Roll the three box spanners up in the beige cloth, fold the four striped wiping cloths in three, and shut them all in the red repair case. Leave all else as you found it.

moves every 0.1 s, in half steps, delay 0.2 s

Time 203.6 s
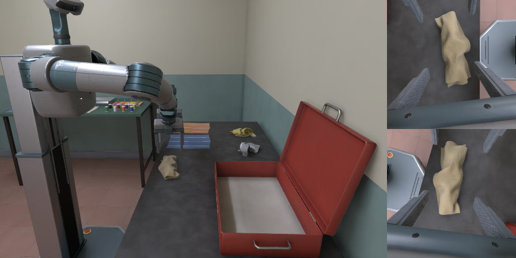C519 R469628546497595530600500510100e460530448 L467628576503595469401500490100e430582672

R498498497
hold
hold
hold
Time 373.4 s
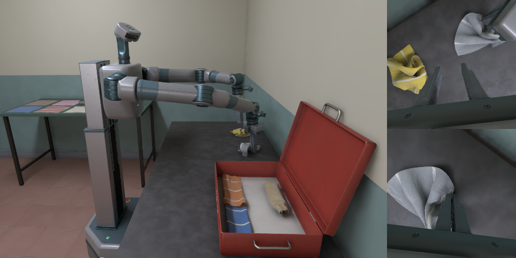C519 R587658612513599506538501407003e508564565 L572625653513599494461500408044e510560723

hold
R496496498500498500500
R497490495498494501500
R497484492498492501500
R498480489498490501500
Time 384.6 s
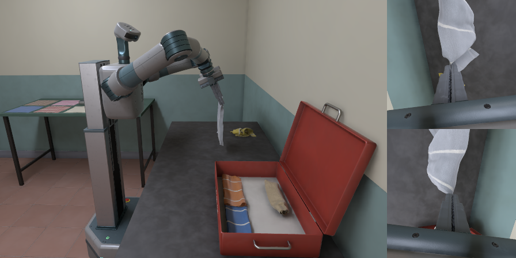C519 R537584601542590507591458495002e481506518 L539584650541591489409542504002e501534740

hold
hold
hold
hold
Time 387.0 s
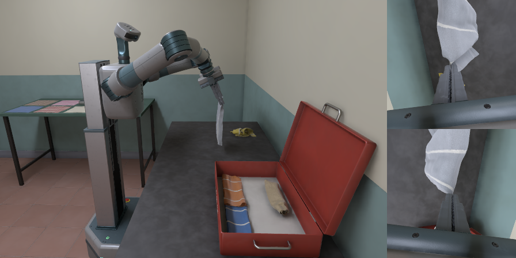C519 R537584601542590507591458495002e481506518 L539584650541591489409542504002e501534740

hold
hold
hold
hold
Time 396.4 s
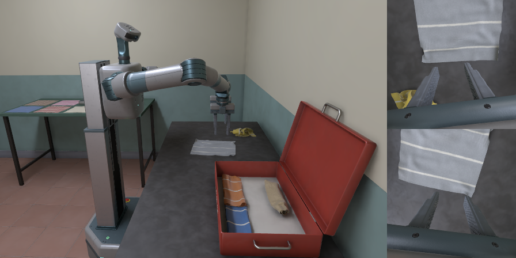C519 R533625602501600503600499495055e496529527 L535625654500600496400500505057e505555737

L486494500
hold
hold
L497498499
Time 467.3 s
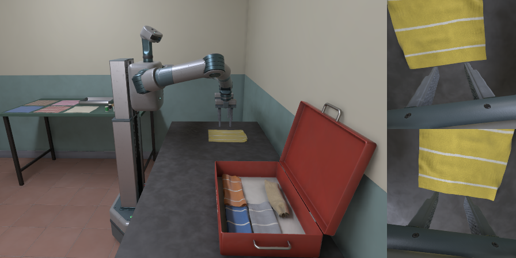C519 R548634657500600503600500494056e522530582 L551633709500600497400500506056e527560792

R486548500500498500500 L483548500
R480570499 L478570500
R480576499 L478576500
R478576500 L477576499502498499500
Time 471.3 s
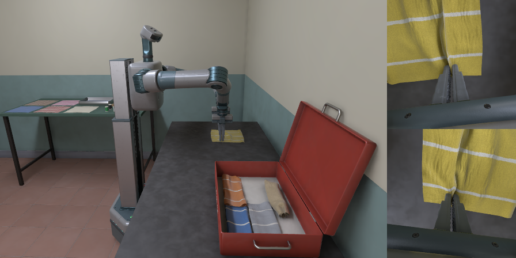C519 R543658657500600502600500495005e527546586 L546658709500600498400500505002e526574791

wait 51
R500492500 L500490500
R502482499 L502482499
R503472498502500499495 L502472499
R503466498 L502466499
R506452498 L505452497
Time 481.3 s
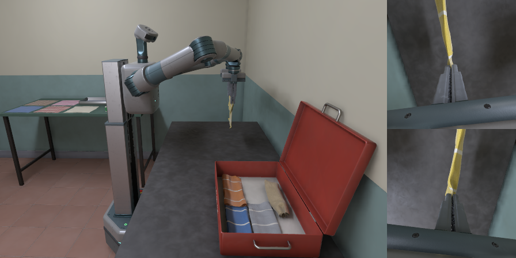C519 R553589625500600502600500495003e506511549 L556589677500600498400500505002e523535752

B487436500
B486433500
B486431499
B485429499
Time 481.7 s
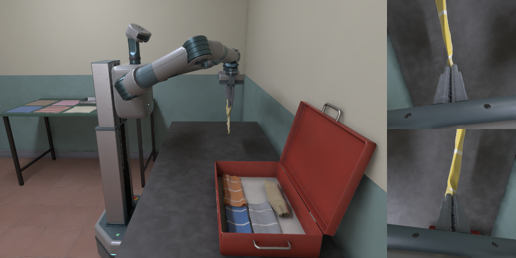C519 R547589599500600502600500495003e499511523 L549589651500600498400500505002e516535726

B485428499
B485427500
B485427500
B485427500
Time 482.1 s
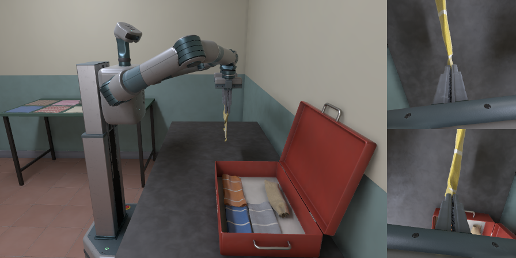C519 R539589568500600502600500495003e491511493 L541589620500600498400500505002e509535695

B485428499
B485430499
B486432500
B487435500
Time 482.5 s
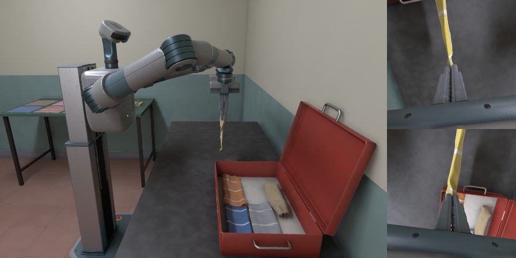C519 R531589538500600502600500494003e482511462 L533589589500600498400500506002e501535665

B487438500
B488442499
B489447499
B490452500
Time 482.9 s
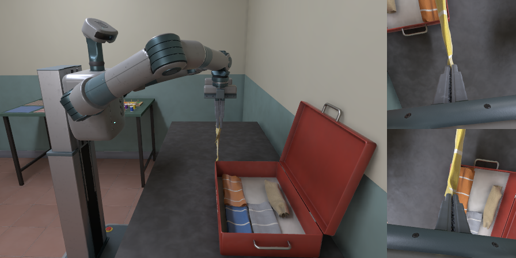C519 R524589510500600502600500494003e476511436 L526589562500600499400500506002e494535638

B491457500
B492462500
B493468500
B495474500
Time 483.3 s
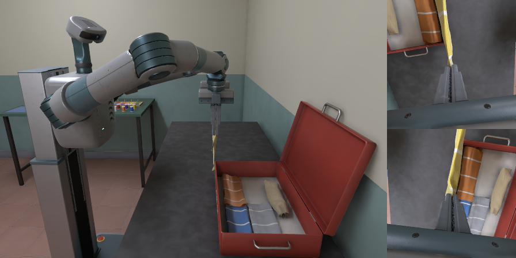C519 R518589490500600502600500494003e471511417 L521589542500600499400500506002e489535620

B496481499
B497487500
B499494500
hold
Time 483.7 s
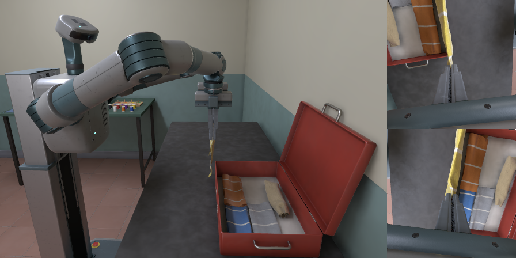C519 R516589480500600503600500494003e468511408 L518589532500600499400500506002e487535611

hold
hold
hold
hold
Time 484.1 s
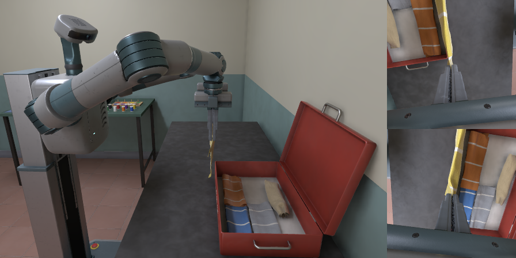C519 R516589480500600502600500494003e468511408 L518589532500600498400500506002e487535610

hold
hold
hold
hold
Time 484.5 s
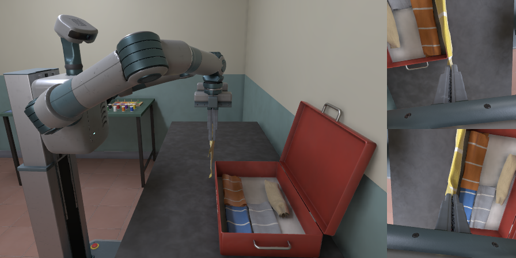C519 R515589480500600502600500494003e468511408 L518589531500600498400500506002e487535610

hold
hold
hold
hold
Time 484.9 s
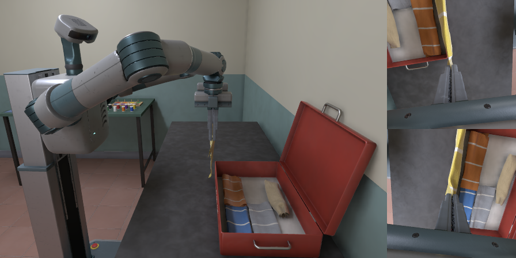C519 R515589480500600502600500494003e468511408 L518589532500600498400500506002e487535610

hold
hold
hold
hold
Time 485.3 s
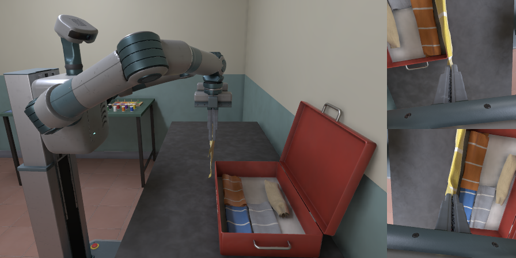C519 R515589480500600502600500494003e468511408 L518589532500600498400500506002e487535610

R518498490 L518498490
R540498480500498500500 L538498481500498500500
R557498473 L552498474
R561498473 L559500472
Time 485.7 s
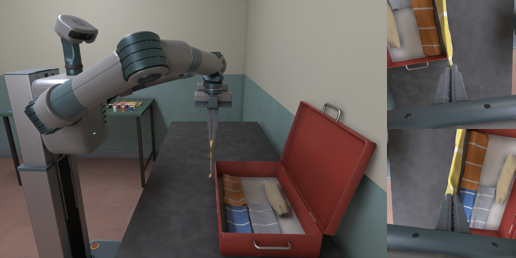C519 R517589479500600502600500494003e469512408 L520589531500600498400500506002e488535608

R559502480499498498500 L557502481
R555504489 L555506489
R555506496 L554508495
R557508498 L557510498
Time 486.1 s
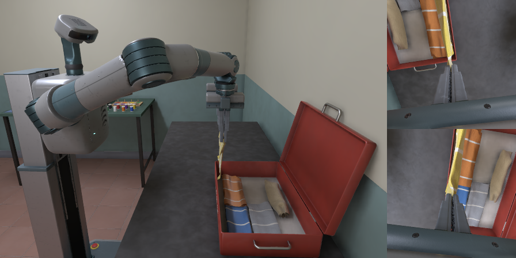C519 R528590475500600502600501495003e472515410 L530589527499600499400499505002e490536601

R558510497 L557510498
R555512496 L554512497
R544522497e524522535 L545520499
R530532499 L532530498
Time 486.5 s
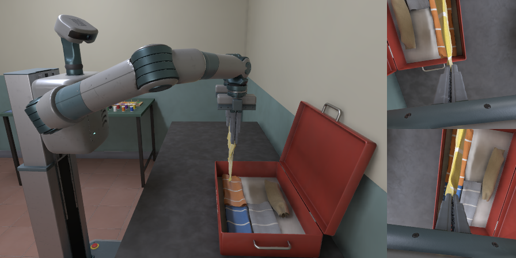C519 R538591475500600502600500496003e476519416 L540591526499600498400499505002e492538596

R523538499 L523538499
R522542500 L522542500
R522542500 L522542500
R521542498 L519542499
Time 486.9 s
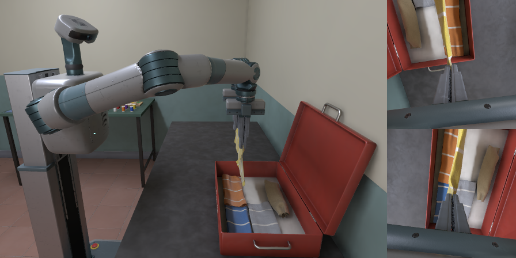C519 R544597474500600502600500496003e478522419 L546597526499600498400500505002e493541593

R514542500 L513540498
R507540500 L507538500
R500538500 L501536502
R497538499 L498536501
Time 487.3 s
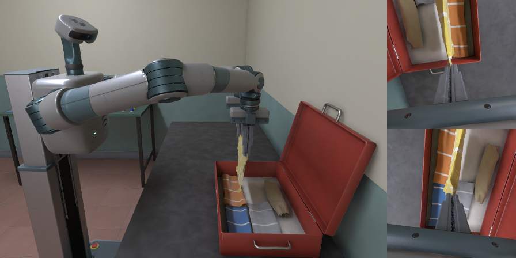C519 R548604474500600502600500496003e480527421 L550604526500600498400500505002e494545591

R500536500 L498536501
R502538499 L500536500
R507536500499500498500 L507534500499498498500
R513532498499500496500 L514532500499498496500
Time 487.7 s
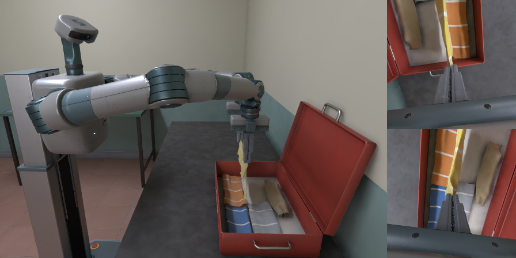C519 R548612474500600502600500496003e481531420 L550612526500600499400500505002e494549591

R519528499 L519528499500500493500
R521528498500500493500 L521528498500500493500
R524532500499500491500 L525532498499500491500
R529536500499500488500 L529536500498500489500
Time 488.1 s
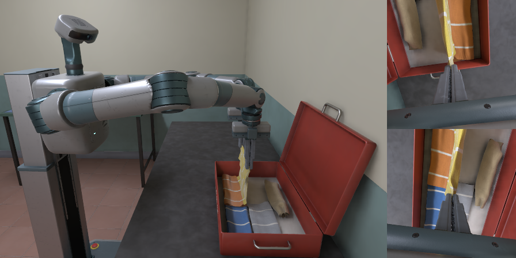C519 R550617474502600502600498496003e482535421 L553617526502600498400502504002e494552591

R532538500499500488500 L532540500499500488500
R535540498499500488500 L534540501499500488500
R535538498499500488500 L535538498499500488500
R537538497498500487500 L535538498500500486500
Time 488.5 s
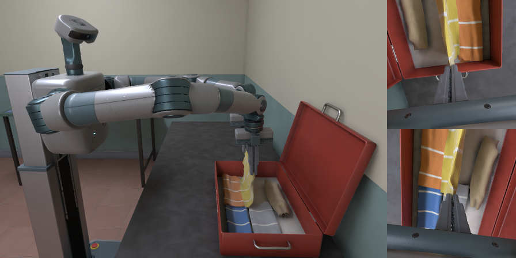C519 R556624474507600501600493496003e484539423 L558623526508600498400508504002e495555590

R535538498500500486500 L534536496500500486500
R535536498500500486500 L535534498500500486500
R530532499500500486500e507522514 L532530498498500487500
R528526498498500487500 L529528500499500488500
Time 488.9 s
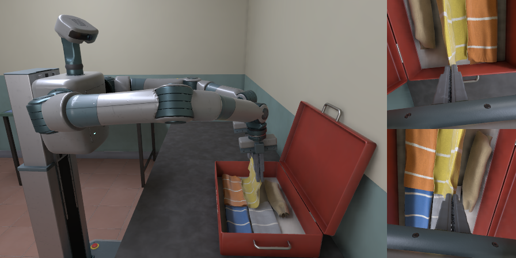C519 R562630474514599501599486496003e485543425 L564630525515599498401515504002e495559588

R525520498498500487500 L526524499498500487500
R523518499499500488500 L522520500499500488500
R514512500 L514512500499500491500
R507506500
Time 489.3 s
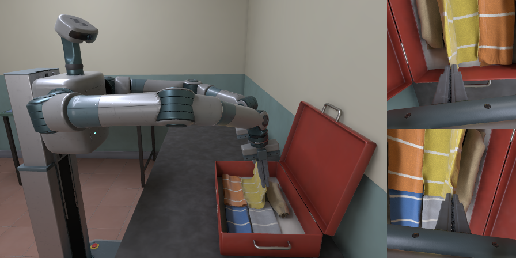C519 R568636473522597501597478496003e485545426 L570636525522597497403522504002e495562587

hold
hold
hold
hold
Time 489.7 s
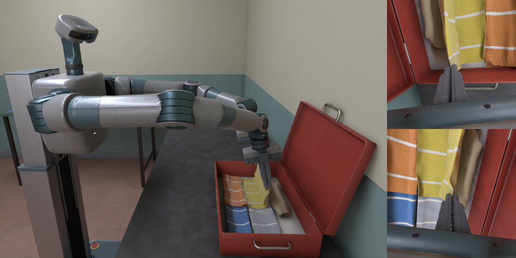C519 R569637473524597501597476496003e485546426 L571636525524597497403524504002e495562587

R503496498499500496500 L503500498501500497500
R508496494500500493500 L509502496500500493500
R514494493499500491500 L514504493499500491500
R513496491499500491500 L514506493499500491500
R505504494499500491500 L505514494499500491500
R493516497500500493500 L493522497500500493500
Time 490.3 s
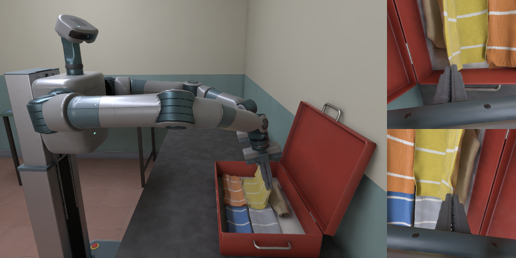C519 R571637472527596501596473496003e485546425 L573637524527596497404527504002e495563587

R482522502 L483524500
R475522502 L475522502501500497500
R471520503 L471520503
R470516501 L468518502
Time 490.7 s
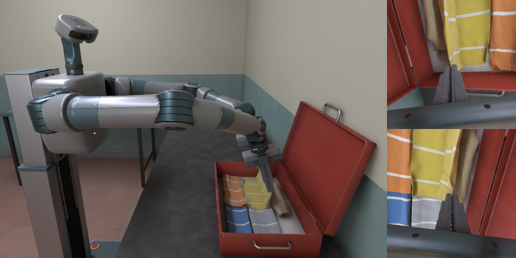C519 R570639472531595500595469496003e485546423 L573641524531595497405531504002e494565589

R470516501 L470516501
R470514501 L470516501
R468514502 L468516502
R468514502 L468516502
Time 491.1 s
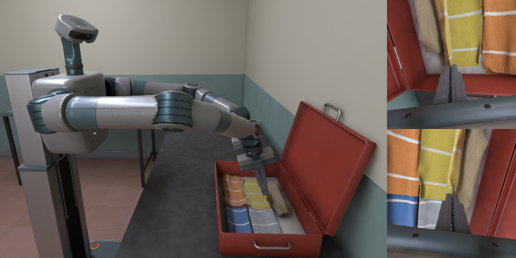C519 R566643472531595500595469496003e484546420 L568644524531595497405531504002e494567592

R468516502 L468516502
R467518501 L468518502499500503500
R467520501 L468522502
R467522501499500503500 L468522502
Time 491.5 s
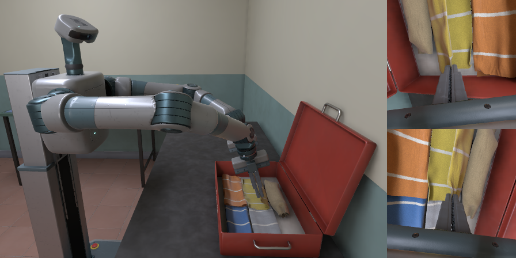C519 R561646472531595501595469496003e483546418 L563647524531595497405531504002e493568595

R465522502 L467524501
R468520502 L468520502501500502500
R477514501 L477514501
hold
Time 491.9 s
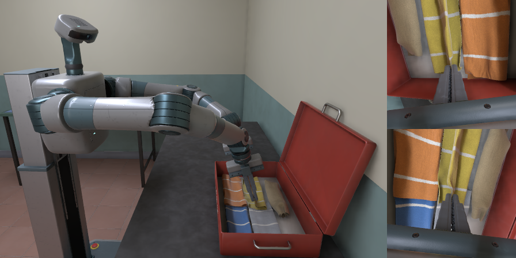C519 R555650473530595500595470496003e482547416 L558652524530595497405530504002e492571597

hold
hold
hold
R498496501501500502510 L497496499500500500510
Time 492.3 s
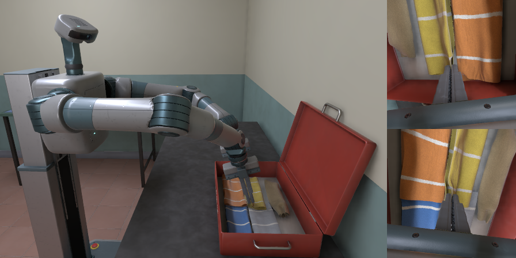C519 R553651473529596500595471496003e482547416 L556653525529596497404529504002e492571597

R498494501e504500509 L498494501499500503511
R498492501501500504500 L500492500
R498490501499500503507 L500492500499500503506
R497492499499500503500 L500492500499500503500
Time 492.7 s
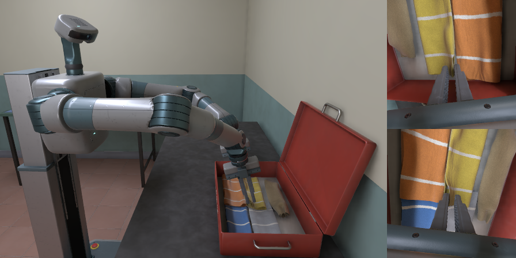C519 R553651473528596501596472496013e483547416 L556653525528596497404528504013e492571597

R497492499501500504500 L498492501501500504500
R493492500500500507500 L493492500500500507500
R486492500500500507500 L486492500501500509500
R479494502501500509500 L479494502501500509500
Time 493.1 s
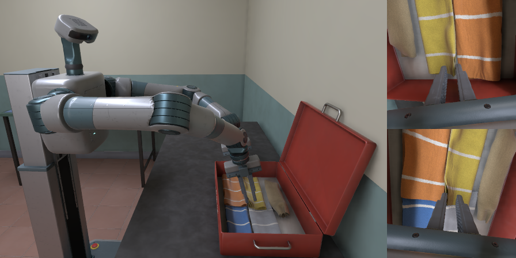C519 R553650473526597501597474496020e483546417 L556652525525597497403526504019e492570597

R478494503501500509500 L477494501501500509503
R477494501500500510500 L475496502501500509500
R477490501500500510500 L477490501500500510500
R484472501500500510500 L484468501500500510500
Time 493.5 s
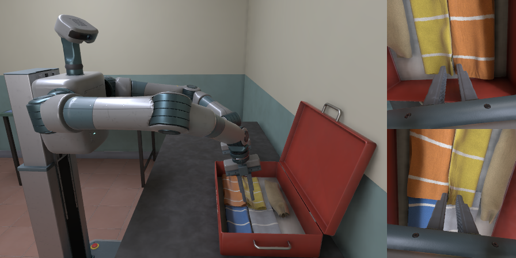C519 R550649473520598501598480496020e482546416 L552651525520598498402520504022e492570596

R491450501501500512500 L491442501501500512500e505468489
R496432501501500512500 L496422501501500512500e507454486
R500426500501500512513 L499416498501500512511
R512428499501500509500 L512418499501500509500
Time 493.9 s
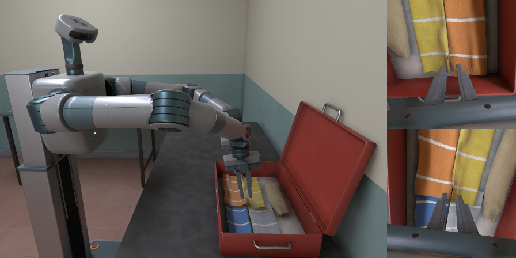C519 R548643473514599501599486496020e482543417 L551644525514599498401514504022e493565596

R528428498500500507520 L528424498502500506510
R539428497 L539428497501500504500
R542434498499500503500 L542432498
R529452500 L528452498
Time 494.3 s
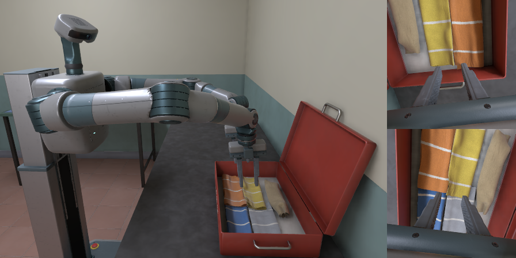C519 R552630473509600501599491496044e483539419 L555631525510600498401510504044e494558592

L513472501500500500500
hold
hold
hold
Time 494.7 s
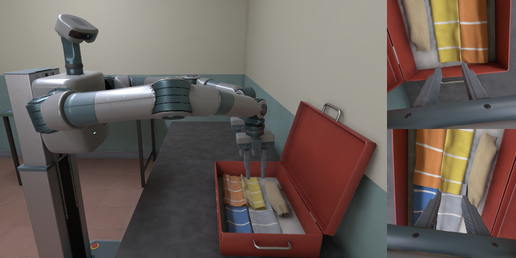C519 R556625472509600501600491496044e483538422 L558625524509600498400509504044e495555589

R504530499501500504500 L506534498501500504500
R511560495501500509500 L515568497501500509500
R517588493502500513500 L521598495502500513500
R519592492500500514500 L524598496502500513500
R509574496 L513580498
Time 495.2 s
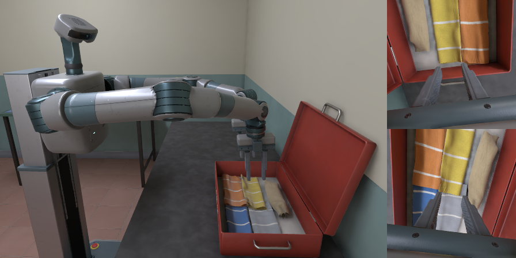C519 R558631472506600502600494496044e485544425 L560631524505600498400505504044e495560583

R502552499 L504556499499500503500
R494536499 L498540501
R493532500 L496534501
R493530500 L494530502
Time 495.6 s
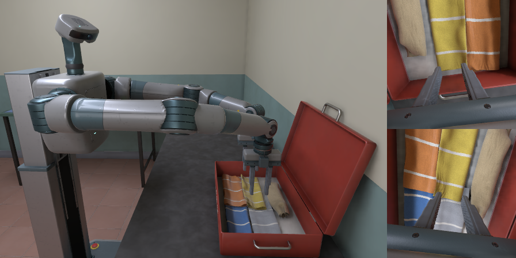C519 R560643471500600502600500496044e487553430 L563645524500600499400500504044e495567577

R491526501 L491528501
R487524502 L486524500
R484520501 L484522501
R484520501 L484520501
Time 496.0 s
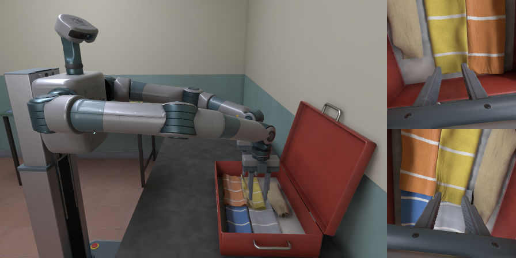C519 R559649471500600502600500496044e487556430 L562651524500600498400500504044e495570577

R486518500 L485518503
R488514501 L489512502
hold
hold
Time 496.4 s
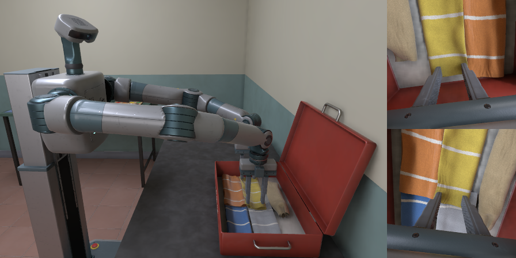C519 R557652472500600502600500496044e487557429 L560654524500600498400500504044e495572579

hold
R497494499
R497484499 L496486501
R497470499 L496472501
R497460502 L496460501
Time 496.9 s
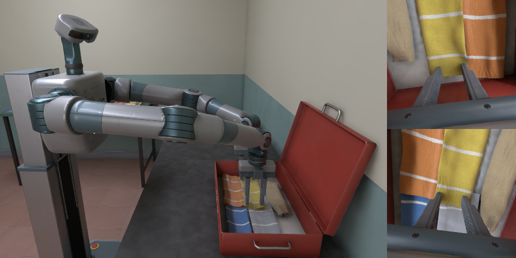C519 R556653471500600502600500496044e486557428 L560655524500600498400500504044e495572579

R494452502e501472504 L496452501
R488430501501500497500 L491438501
R484402498499500496500 L487424502501500497500
R478380500500500493500 L482412502499500496500
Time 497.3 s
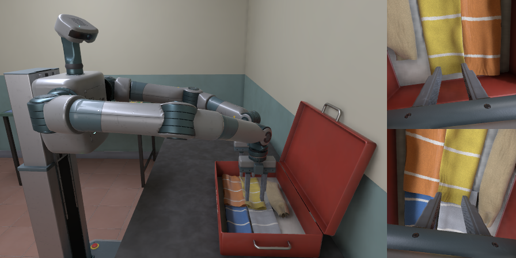C519 R556647472501600502600500496044e486551427 L559649524500600498400501504044e495568581

R477380501500500493500 L478406500498500494500
R482414502 L478406503498500494500
L479412502499500496500
R496488501500500500500 L487440502501500497500
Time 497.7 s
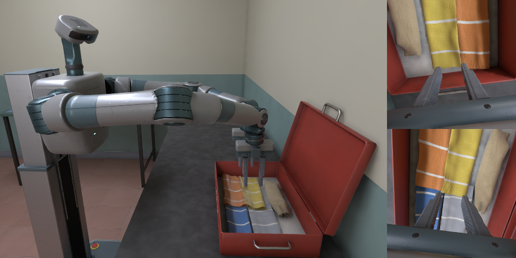C519 R553628472505600502600495496044e483538420 L557634524503600498400504504044e495560588

L493470500
hold
hold
hold
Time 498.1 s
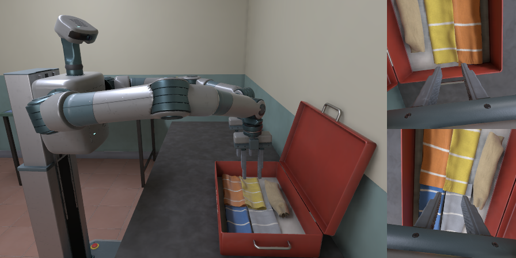C519 R553625472505600502600495496044e482537420 L555625524505600498400505504044e495555590

hold
R502476499498500489496 L480486516
R504454499497500478493 L463476530497500499500
R507434500496500469500 L450466544496500501500
R505428504496500466497e476442475 L445464547496500501500
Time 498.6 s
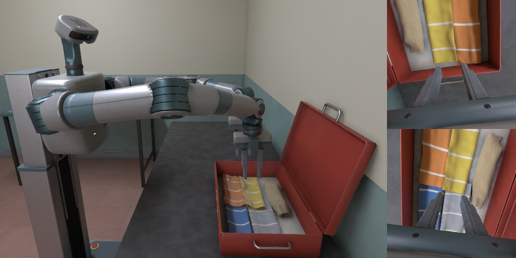C519 R553622471510599501599490496037e481534418 L553623526505600498400505504044e494555593

R507428503496502466500e477444480 L445464547496500501500
R508428502498502468500e476446482 L447466546496500501500
R519428499498500465500e478452486 L445466544494500502500
R529424500498500465496 L444468545
